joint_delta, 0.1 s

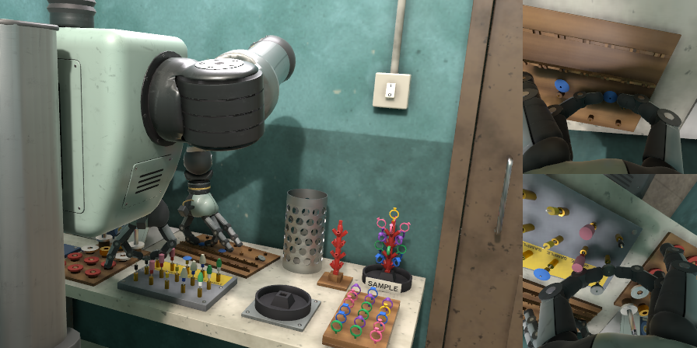R joints 103 -6 -117 108 -57 3 83, 353 86 51, -2 4 -100, -50 86 5, 14, tips 0 -18 128, 23 78 145, 0 13 130, -23 77 145. L joints 94 12 -123 75 -55 15 61, 589 71 9, -1 -9 -100, 9 99 -9, 18, tips 0 19 128, 23 -103 129, 0 -17 130, -23 -102 129. Torso joints 726. Base. Camera -531 -540 500, 91 36 -22, 38 -92 5

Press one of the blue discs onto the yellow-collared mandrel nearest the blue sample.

R496499496498502498498501t500499500i500500500m500500501r500500500 L498500500498501501499492t500496501i500500500m500505500r500500501 B500500500
